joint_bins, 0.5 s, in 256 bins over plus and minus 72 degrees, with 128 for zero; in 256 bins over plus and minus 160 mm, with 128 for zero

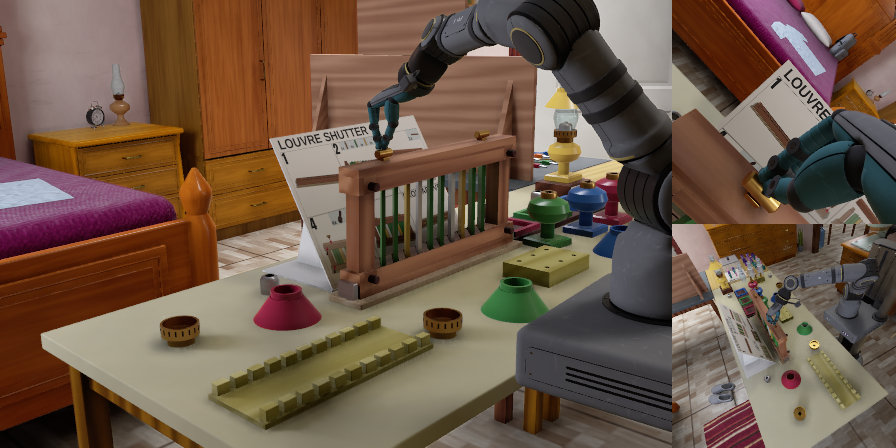R joints -53 36 -84 97 -113 -47 132, 571 -54 274, 11 -1 -99, 99 -4 11, 0, tips 13 35 104, 21 39 105, 5 41 105. Torso joints 520. Base. Camera -262 1008 479, 64 -72 -25, -75 -66 -3

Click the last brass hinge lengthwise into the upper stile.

129 129 131 130 131 131 125 0 128 129 128 127 130 129 128 129 129 128 128 128 128
